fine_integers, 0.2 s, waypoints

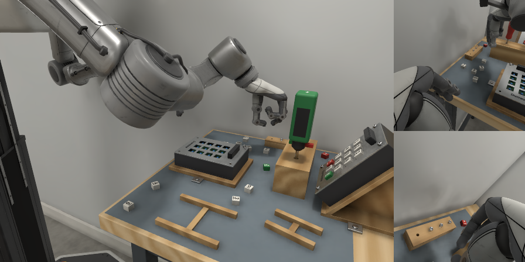R 677 -73 972, 9 -1 -100, 99 -12 9, 3, tips 17 37 122, 19 65 124, 7 47 80, -11 43 71. L 378 75 980, 5 -59 -81, -98 -17 6, 104, tips 9 10 133, 25 -112 135, 6 -113 135, -11 -113 131. Base. Camera 361 -742 1230, 15 92 -36, 99 -16 1
67732,-7322,97207,22985,20330,931,290,1740,3664,12196,1852,6491,12350,719,4658,8020,-1054,4329,7121,37795,7546,98005,20252,-16716,5987,10370,876,1000,13306,2485,-11240,13487,648,-11264,13530,-1134,-11323,13130,0,0,0

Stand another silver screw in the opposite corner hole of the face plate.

71879,-4740,96197,22940,20311,1048,286,1754,3715,12193,1861,6384,12340,712,4638,7983,-1057,4342,7082,37719,7562,98005,20246,-16722,5989,10370,877,993,13308,2489,-11245,13485,650,-11258,13531,-1137,-11327,13128,-1,-5,2
